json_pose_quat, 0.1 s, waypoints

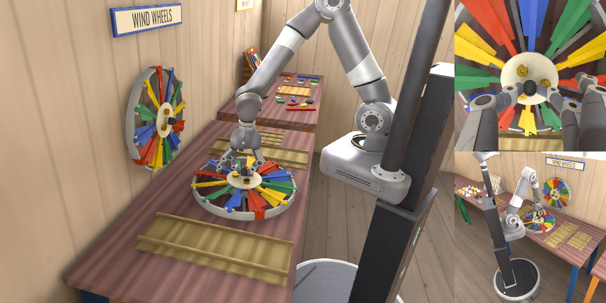R 408 253 898, 0 0 -100, 88 48 0, 20, tips 0 -23 175, 30 95 176, 0 20 177, -30 95 176. Base. Camera -291 1060 1520, 63 -63 -46, -70 -71 2
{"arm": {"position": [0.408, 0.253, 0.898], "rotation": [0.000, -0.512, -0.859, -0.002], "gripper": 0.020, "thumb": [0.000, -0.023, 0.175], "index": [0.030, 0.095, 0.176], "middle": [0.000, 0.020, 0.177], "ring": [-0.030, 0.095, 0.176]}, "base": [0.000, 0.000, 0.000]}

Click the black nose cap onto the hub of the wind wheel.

{"arm": {"position": [0.409, 0.253, 0.901], "rotation": [0.000, -0.517, -0.856, -0.001], "gripper": 0.005, "thumb": [0.000, 0.005, 0.162], "middle": [0.000, -0.021, 0.155], "ring": [-0.030, 0.096, 0.176]}}
